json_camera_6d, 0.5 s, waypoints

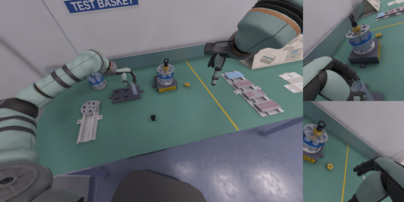R 212 -98 352, 6 60 80, 25 -78 57, 81, tips 13 -10 103, 18 89 104, 3 90 105. L -102 -91 535, 33 72 61, -61 65 -45, 18, tips 13 -23 105, 18 -55 105, 3 -54 106. Base. Camera 463, -6 -60 -80
{"right": {"position": [0.212, -0.098, 0.352], "rotation": [-0.968, -0.162, 0.194, 0.246, -0.781, 0.574], "gripper": 0.081, "thumb": [0.013, -0.010, 0.103], "index": [0.018, 0.089, 0.104], "middle": [0.003, 0.090, 0.105]}, "left": {"position": [-0.102, -0.091, 0.535], "rotation": [0.723, 0.227, -0.653, -0.609, 0.655, -0.447], "gripper": 0.018, "thumb": [0.013, -0.023, 0.105], "index": [0.018, -0.055, 0.105], "middle": [0.003, -0.054, 0.106]}, "base": [0.000, 0.000, 0.000]}

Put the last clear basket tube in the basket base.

{"right": {"position": [0.212, -0.098, 0.351], "rotation": [-0.968, -0.162, 0.194, 0.246, -0.781, 0.574], "gripper": 0.081, "thumb": [0.013, -0.010, 0.103], "index": [0.018, 0.089, 0.104], "middle": [0.003, 0.090, 0.105]}, "left": {"position": [-0.149, -0.130, 0.514], "rotation": [0.828, 0.086, -0.554, -0.427, 0.737, -0.523], "gripper": 0.004, "thumb": [0.013, -0.034, 0.102], "index": [0.017, -0.048, 0.103], "middle": [0.004, -0.050, 0.104]}, "base": [0.000, 0.000, 0.000]}
